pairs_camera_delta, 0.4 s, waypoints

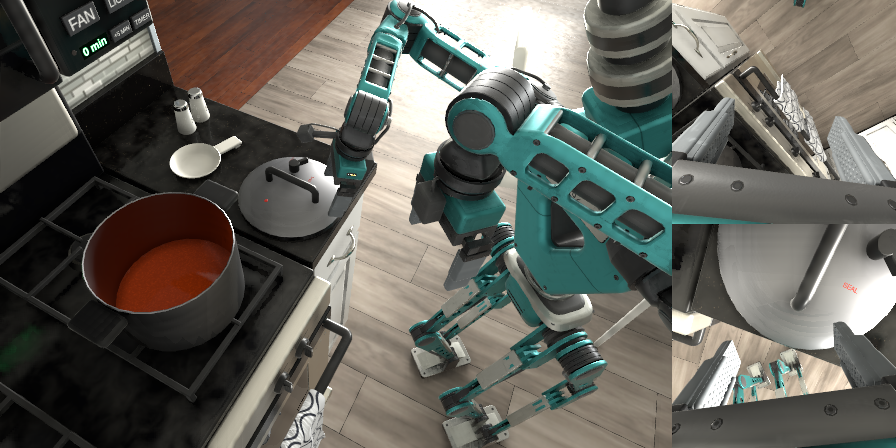R -4 -68 896, -26 56 79, -9 -83 56, 94. L 129 28 556, -4 61 79, 31 76 -57, 94. Camera 1664, 4 -61 -79

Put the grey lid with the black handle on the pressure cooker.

R: position x=-15 y=-5 z=-9 rotation rx=+3.2 ry=-0.2 rz=+20.0 | L: position x=+0 y=+0 z=+0
